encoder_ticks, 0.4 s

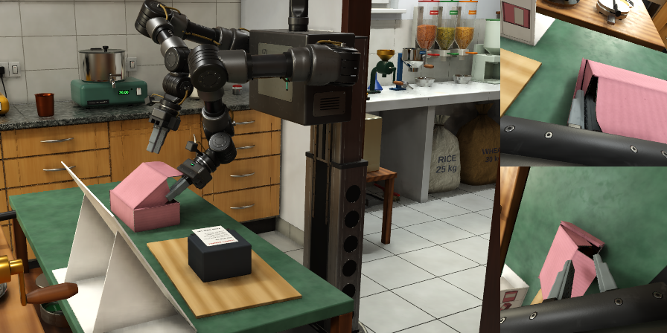R joints 110 7 -118 117 -66 -16 66, 513 -82 182, 41 0 -91, -68 -67 -31, 32. L joints 94 -14 -145 114 -84 -58 63, 537 107 88, 82 2 -57, 5 -100 2, 2. Torso joints 761. Base. Camera 1121 1677 618, -46 -85 -26, -88 47 0
3304,2128,705,3382,1301,1863,2798,32,3119,1891,397,3348,1093,1392,2768,2,761,0,0,2048

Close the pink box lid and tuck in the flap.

3302,2072,724,3206,1304,2075,2864,32,3119,1892,396,3348,1095,1390,2768,0,761,0,0,2048
